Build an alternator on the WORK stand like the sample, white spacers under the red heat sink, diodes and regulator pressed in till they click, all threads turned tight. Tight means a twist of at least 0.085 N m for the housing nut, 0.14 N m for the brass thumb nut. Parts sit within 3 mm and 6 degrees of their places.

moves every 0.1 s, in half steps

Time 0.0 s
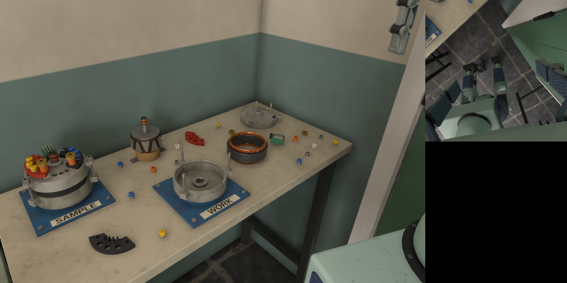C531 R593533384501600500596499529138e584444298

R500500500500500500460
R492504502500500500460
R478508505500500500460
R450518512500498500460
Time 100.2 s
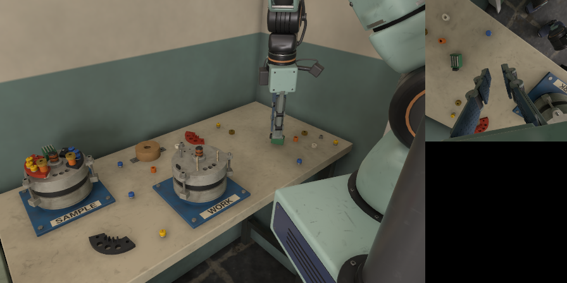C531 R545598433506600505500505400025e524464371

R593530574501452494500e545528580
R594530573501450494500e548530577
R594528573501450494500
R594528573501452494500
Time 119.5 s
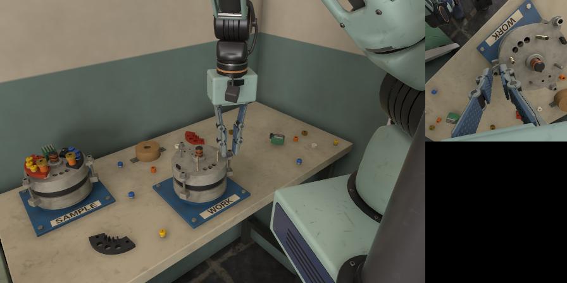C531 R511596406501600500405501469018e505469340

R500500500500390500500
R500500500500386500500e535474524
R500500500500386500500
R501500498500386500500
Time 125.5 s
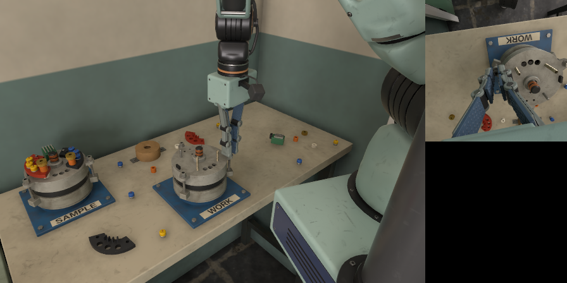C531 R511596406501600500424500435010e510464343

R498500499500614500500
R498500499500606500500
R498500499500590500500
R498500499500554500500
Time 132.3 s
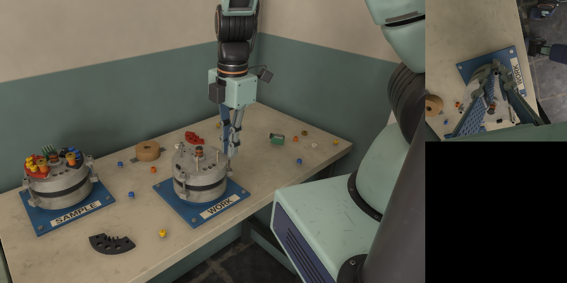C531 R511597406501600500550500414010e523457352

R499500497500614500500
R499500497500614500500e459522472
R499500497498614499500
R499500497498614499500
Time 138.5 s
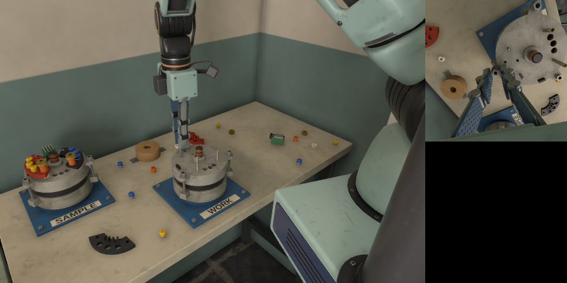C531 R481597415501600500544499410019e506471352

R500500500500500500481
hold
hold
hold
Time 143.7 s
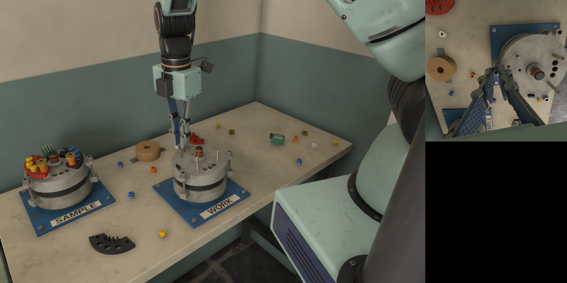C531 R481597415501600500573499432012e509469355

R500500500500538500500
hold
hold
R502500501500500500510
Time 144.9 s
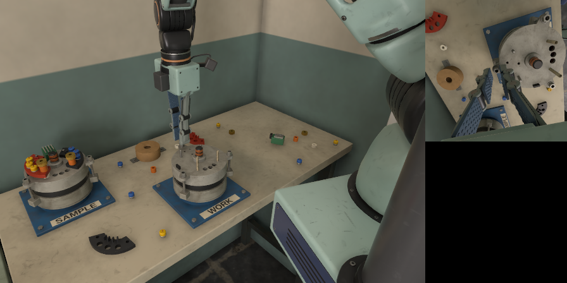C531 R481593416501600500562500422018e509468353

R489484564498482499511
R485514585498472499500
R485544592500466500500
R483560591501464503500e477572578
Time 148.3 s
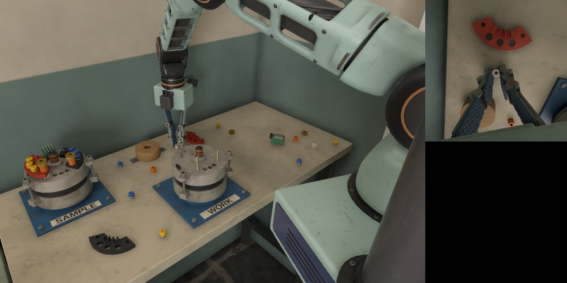C531 R473622453500600499592499460014e503502387

R508446468500484500500
R518436441501466498500
R524428420501456498500
R527428411498452499500
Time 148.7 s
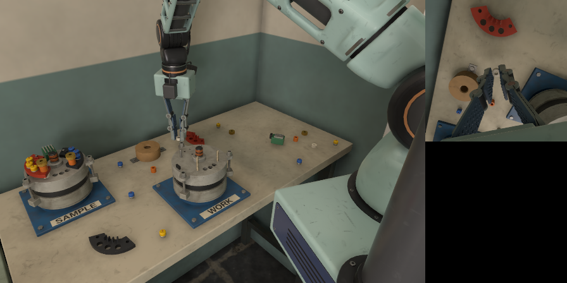C531 R476608443500600500598500480014e506485378

R528428406498450499500
R529430408498450499500
R530438403497450498500
R530448399498450496500e550434435
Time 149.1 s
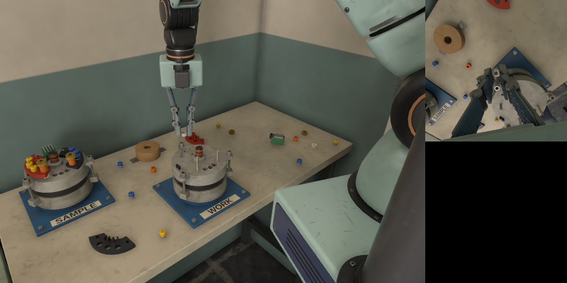C531 R482593422499600500598501518014e517465364

R531458394498450496500e553440434
R532466392498452499500e559446440
R533472394498452499500
R530480403498456499500
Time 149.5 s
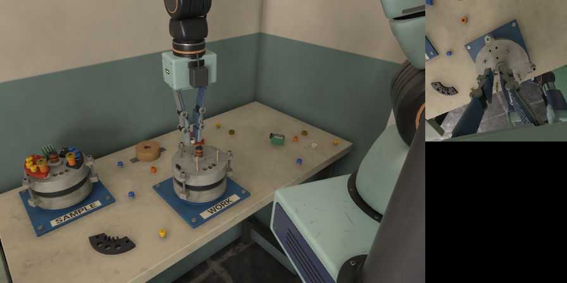C531 R489585400500600501586500552014e530453350

R520498434497472498500
R511516467497488498500
R502516489498496499500
hold
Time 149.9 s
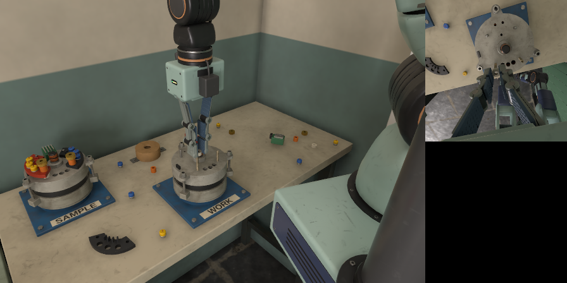C531 R492586390500600500578500563014e534451347

R500500500
hold
R500502500
R500512500
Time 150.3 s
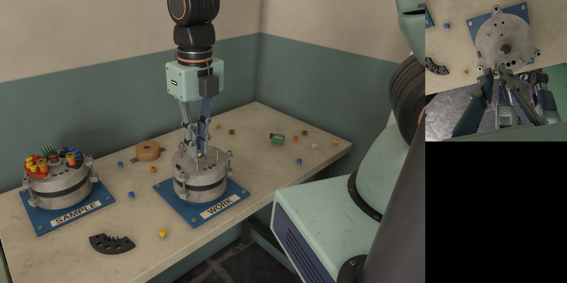C531 R492586390500600500578500563014e534451347

R499526502500502500500
R499538502
R500542500
R500538500
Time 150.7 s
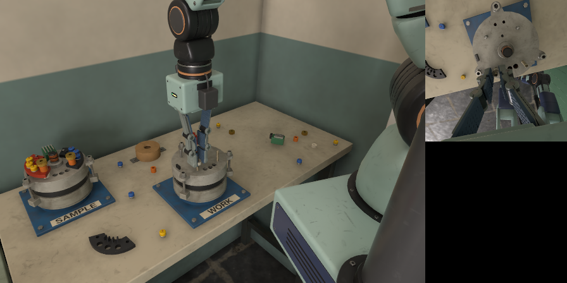C531 R492593390501600499578500562014e529454350

R500526500
R502512501
hold
hold
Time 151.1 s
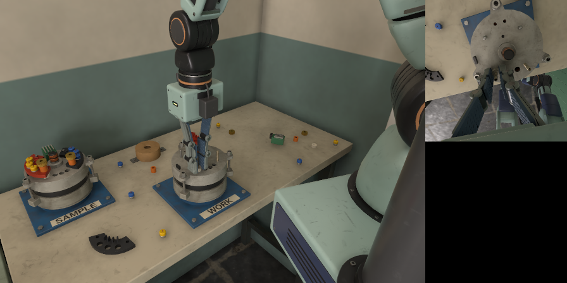C531 R492597390500600499578500562014e527455352

hold
R500500500501500498510
R500500500501500498507
R500500500500500500500
hold
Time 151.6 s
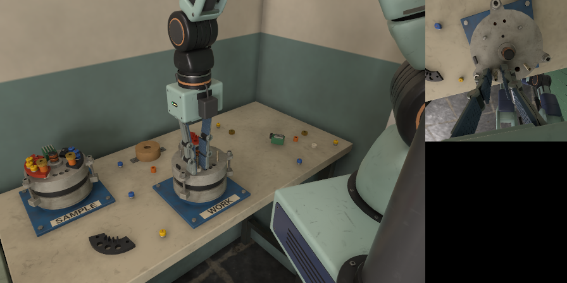C531 R492597390501600500578500562021e527455352

hold
hold
R500482500
R502462501
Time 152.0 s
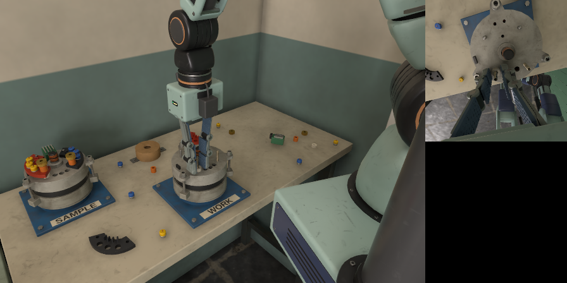C531 R492595390501600500578500562021e528454351

R508440505
R521434515500500500508
R551462539
R581500562
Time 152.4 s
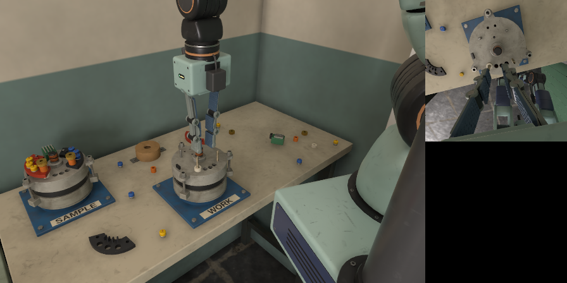C531 R498584394500600500578500562029e537450348

R596522574
R597526575
R594530573
R592534572
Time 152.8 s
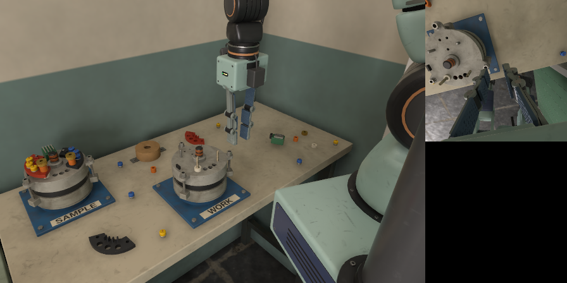C531 R518589411500600499578501562029e540451358

R594536573
R596536574e506526565
R593536570501502498500
R590536570
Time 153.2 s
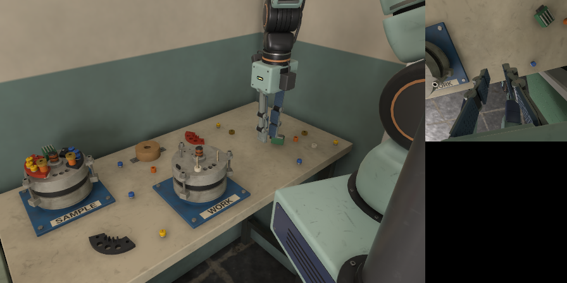C531 R538597426500600499579501562029e542457373

R594536573
R596536574
R592536572
R591536569
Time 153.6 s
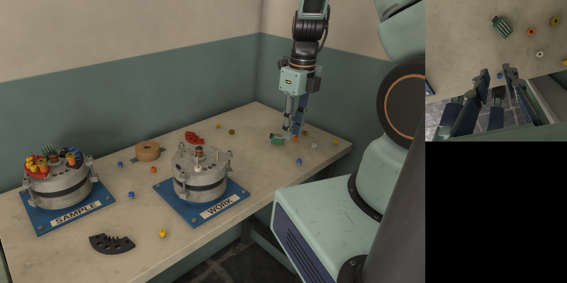C531 R558605442500600498579501562029e550465389

R591536569
R583532563
R562522548
R538514530
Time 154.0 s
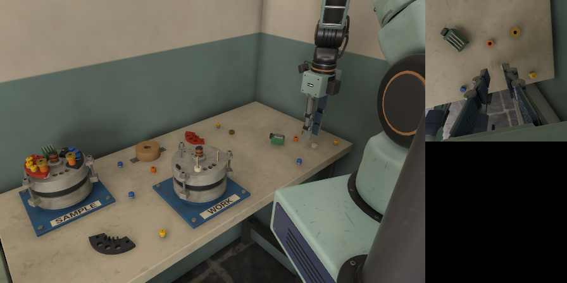C531 R576612455500600498579501561029e559475400

R517506515
hold
hold
hold
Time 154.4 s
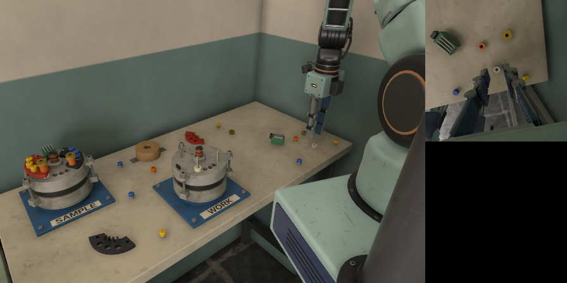C531 R578613457500600499579501562029e560476402

R501508498
R503518495e497510508
R504532493500502500500e499518513
R505540492e504522517
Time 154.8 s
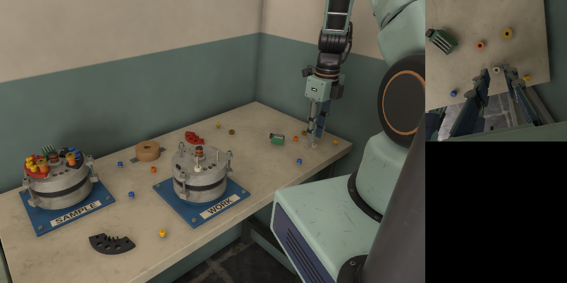C531 R578617456500600499579500561029e560478403

R505534496e505518515
R504522498
R500510500
hold
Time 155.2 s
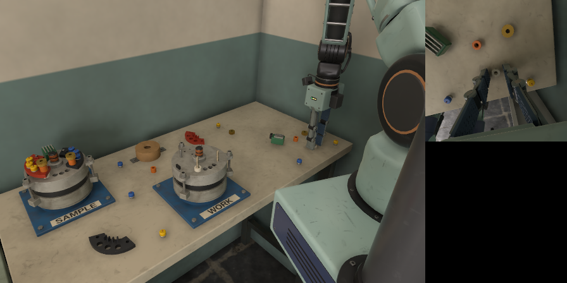C531 R579622455500600499579500561029e561481406

R500500500
R500498500500500500471
hold
R500500500
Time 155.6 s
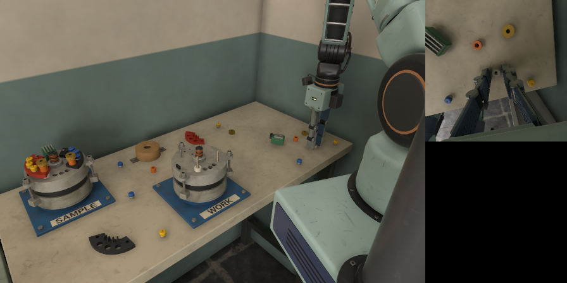C531 R579622455500600499579500561019e561481406

hold
hold
hold
hold
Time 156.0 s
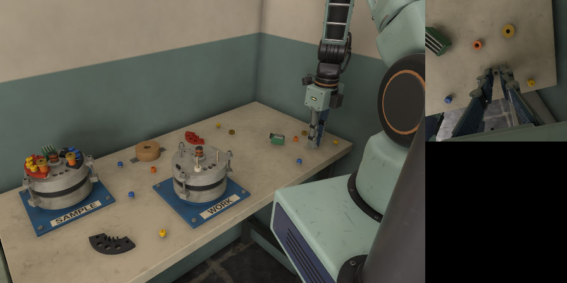C531 R579622455500600499579500561015e561481406

hold
R498484499
R493468496
R462458481
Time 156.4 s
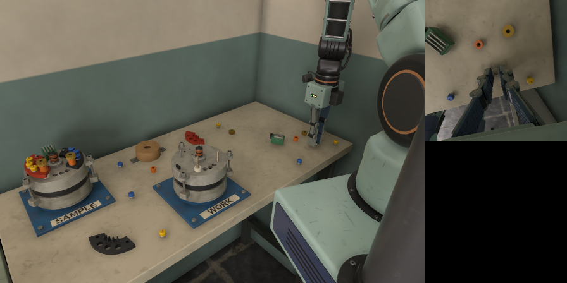C531 R578619455500600500579500561014e560479404

R431458464
R409460453
R401462448
R399464447
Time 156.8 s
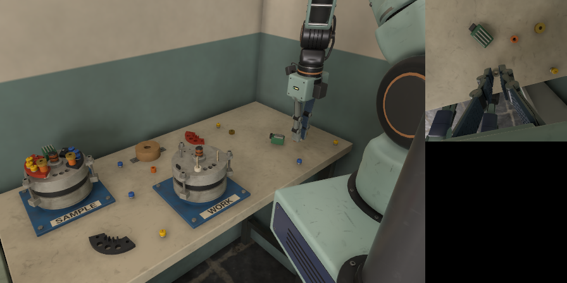C531 R561610446501600500579500561014e550469393

R401464448
R399464447499498502500
R399464447e455472439
R399464447
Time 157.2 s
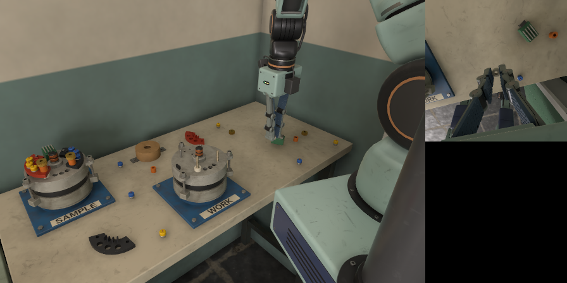C531 R539602434500600500579500562014e540462380

R399464447
R399464447
R401464448
R401466448497498501500
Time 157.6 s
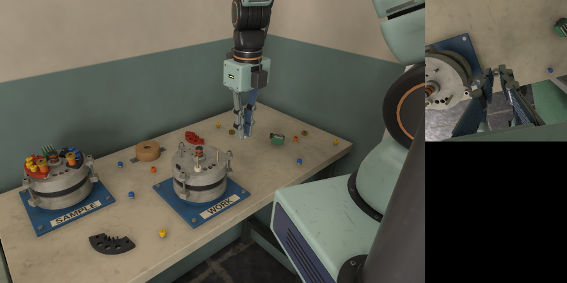C531 R517594422501600500579499561014e534457367

R401466448
R396468447
R397476445e473500457
R401488448
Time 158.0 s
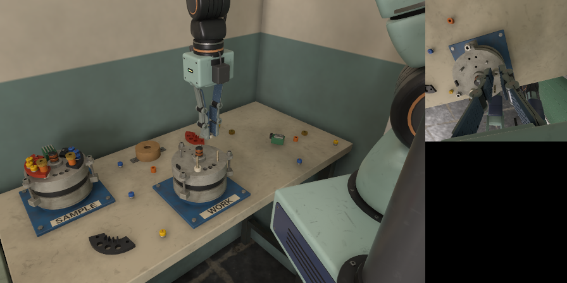C531 R496587411501600499578499562014e529456357

R409500453500498500500
R437516468
R470526484
R490518496
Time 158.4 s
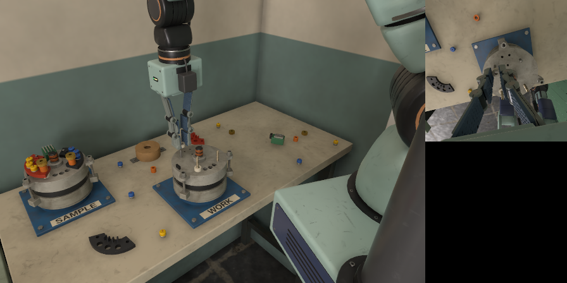C531 R482590403502600500578499563014e522459354

hold
hold
hold
R500514500500502500500
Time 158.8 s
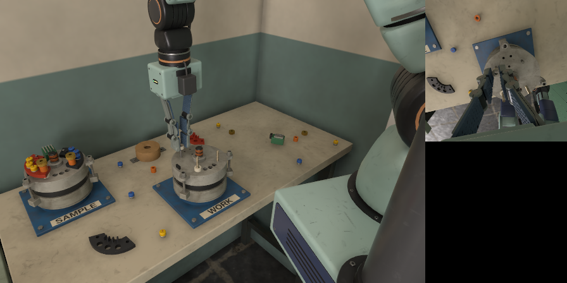C531 R482591403501600499578500563014e522459354

R500528500
R500532500
R500526500
R501514498
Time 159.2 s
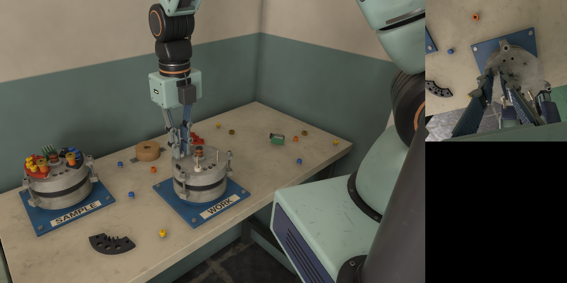C531 R482596403501600499578500562014e519461356

hold
hold
R500502500500500500510
R500502500500500500507
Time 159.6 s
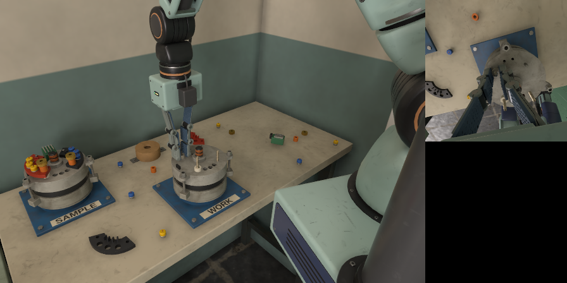C531 R482597403501600500578500562015e519462357

hold
hold
hold
hold
R500484500
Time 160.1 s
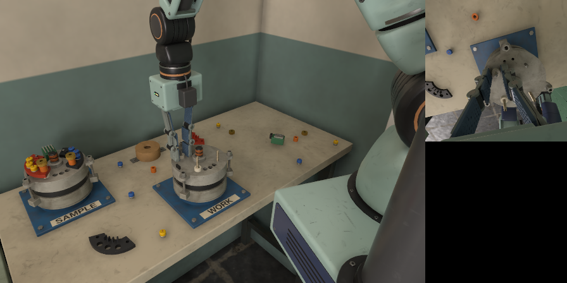C531 R482597403501600499578500562022e519462357

R500468504500498500500
R502460527500486500500
R504464554500468500540
R506484584500448500540
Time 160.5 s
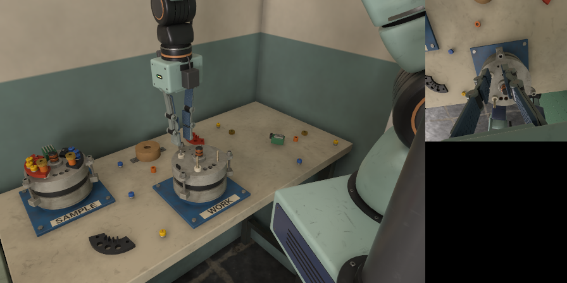C531 R482589411501600500567500574029e522460358

R508506604500434500540
R509520614500426500540
R508528611500424500540e496548582
R507540606500424500540e498556583
